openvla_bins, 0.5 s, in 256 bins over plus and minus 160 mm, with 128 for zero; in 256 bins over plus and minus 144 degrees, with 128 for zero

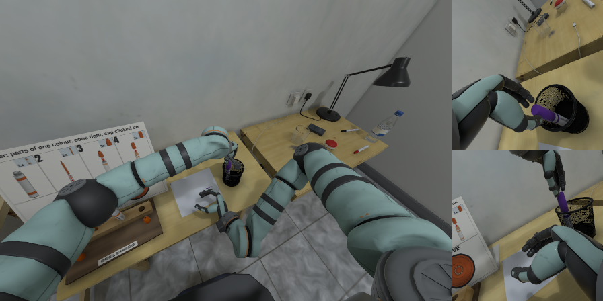R -91 177 535, -94 2 35, 24 -68 69, 31, tips 13 17 105, 18 61 105, 3 61 105. L 13 35 596, -8 64 76, -47 65 -60, 25, tips 13 -21 105, 18 -58 106, 4 -58 105. Base. Camera 615, 7 -67 -74

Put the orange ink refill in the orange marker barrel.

62 138 105 131 123 128 99 128 128 128 128 128 128 128 128 128 57 148 92 128 131 131 66 128 129 128 128 127 128 128 128 128 128 128 128
